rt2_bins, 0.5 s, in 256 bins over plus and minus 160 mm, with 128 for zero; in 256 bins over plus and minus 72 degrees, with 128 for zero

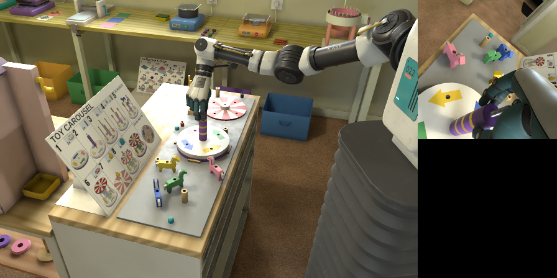R 457 -512 949, 0 1 -100, 41 91 0, 29, tips 15 24 125, 24 67 125, 6 69 125, -10 41 66, -22 39 60. Base. Camera 560 622 1652, -9 -81 -58, -99 11 0

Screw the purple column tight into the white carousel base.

0 127 127 128 128 128 58 226 129 132 127 127 124 128 128 125 128 128 128 128 128 129 127 128 128 128
